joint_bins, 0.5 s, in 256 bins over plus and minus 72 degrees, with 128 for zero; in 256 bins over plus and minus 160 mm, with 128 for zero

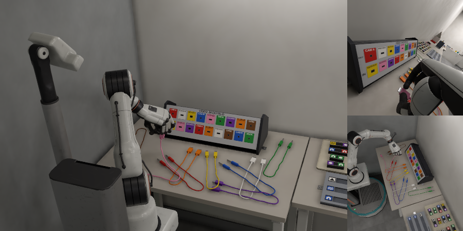R joints -31 25 102 -70 79 106, 617 142 99, 13 -6 -99, 32 -94 10, 5, tips 26 46 156, 26 81 159, 9 64 88, -14 62 79, -31 59 72. Torso joints 442. Base. Camera -923 -628 1178, 79 36 -50, 38 -92 -7

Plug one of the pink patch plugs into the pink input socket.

122 101 184 93 64 188 0 128 128 128 128 128 128 128 128 128 128 128 128 128 128 128 128 128 128 128
